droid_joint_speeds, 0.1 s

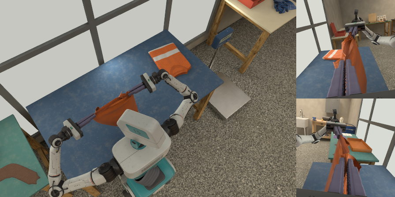R joints 53 67 -15 118 -40 63 -31, 369 -135 399, 13 98 -18, 99 -14 0, 7. L joints 51 68 -13 119 -40 62 -32, 368 136 394, 14 -98 -17, -99 -14 0, 3. Torso joints 277. Base. Camera -295 249 1684, 38 -31 -87, -60 -80 3

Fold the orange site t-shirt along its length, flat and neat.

[0.00, 0.00, 0.00, 0.00, 0.00, 0.00, 0.00, 0.95, 0.00, 0.00, 0.00, 0.00, 0.00, 0.00, 0.00, 0.99, 0.000, 0.000, 0.000, 0.00]
